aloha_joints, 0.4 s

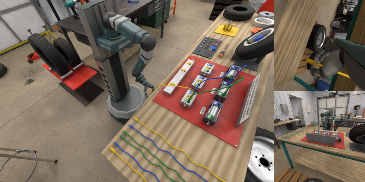R joints 5 92 118 -84 -71, 430 -57 692, 49 -61 -62, 70 70 -14, 34, tips 15 22 124, 24 71 125, 6 72 125. Torso joints 738. Base. Camera 806 -578 1570, -45 44 -78, 77 63 -8
[0.081, 1.598, 2.056, -1.470, -1.245, 0.36, 0.015, 0.022, 0.124, 0.024, 0.071, 0.125, 0.006, 0.072, 0.125, 0.738, 0.000, 0.000, 0.000]

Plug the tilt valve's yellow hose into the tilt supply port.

[0.079, 1.630, 2.041, -1.514, -1.239, 0.28, 0.015, 0.023, 0.125, 0.023, 0.071, 0.126, 0.006, 0.071, 0.126, 0.738, 0.000, 0.000, 0.000]
